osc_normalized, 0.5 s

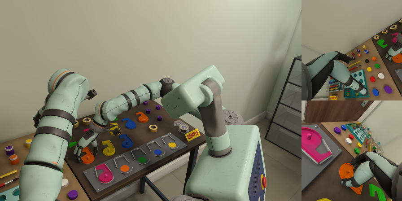R 610 44 15, 0 0 -100, 42 91 0, 44, tips 13 11 104, 18 68 105, 3 67 105. L 576 204 253, 0 0 -100, -100 0 0, 81, tips 13 10 103, 18 -89 104, 3 -90 105. Base. Camera 88 579 689, 38 -78 -49, -88 -47 6

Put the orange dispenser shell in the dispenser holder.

[-0.072, -0.013, 0.235, 0.000, 0.000, 0.000, 0.27, 0.000, 0.000, 0.000, 0.000, 0.000, 0.000, 0.000, 0.000, 0.000, 0.000, 0.000, 0.000, 0.000, 0.000, 0.000, -1.00, 0.000, 0.000, 0.000, 0.000, 0.000, 0.000, 0.000, 0.000, 0.000, 0.000, 0.000, 0.000]
